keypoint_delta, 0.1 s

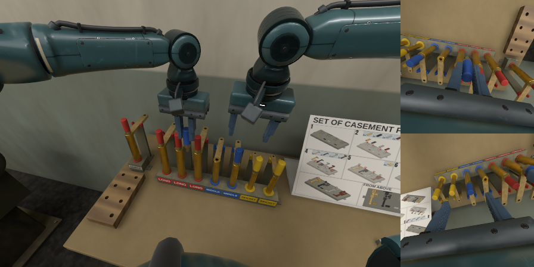R 115 249 303, 0 98 19, -97 -4 25, 70. L -37 285 340, 0 100 -1, -96 0 29, 20. Base. Camera 576, 0 64 77, 100 0 0

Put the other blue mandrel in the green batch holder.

R554488480498501469498506469 L559509509521500497483500510 B500500500
